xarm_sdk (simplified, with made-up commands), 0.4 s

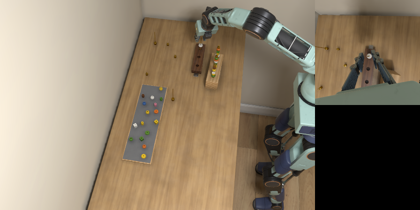R 547 -351 103, 15 -40 -90, -94 -34 -1, 29. Base. Camera 483 1000 1468, 13 -55 -83, -98 -18 -3
arm.set_servo_cartesian([546.6, -351.2, 102.9, -179.3, -25.4, -70.5])
arm.set_gripper_position(180)
base.move(0.0, 0.0, 0.0)

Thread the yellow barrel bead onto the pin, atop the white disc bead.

arm.set_servo_cartesian([570.1, -296.0, 140.5, -179.7, -24.5, -60.1])
base.move(0.1, 0.0, 0.0)
